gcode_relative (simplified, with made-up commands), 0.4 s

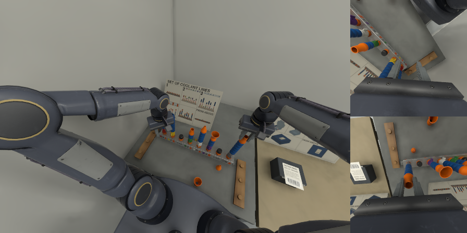R 430 -151 270, 1 0 -100, 0 100 0, 22. L 321 225 238, 0 0 -100, -72 69 0, 42. Base. Camera 42 32 743, 60 26 -75, 40 -92 0

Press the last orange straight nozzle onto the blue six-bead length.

T1 G91 G1 X-0.6 Y0.0 Z-9.5 A0.0 B0.0 C0.0 S0.0
T2 G91 G1 X-0.9 Y0.1 Z0.3
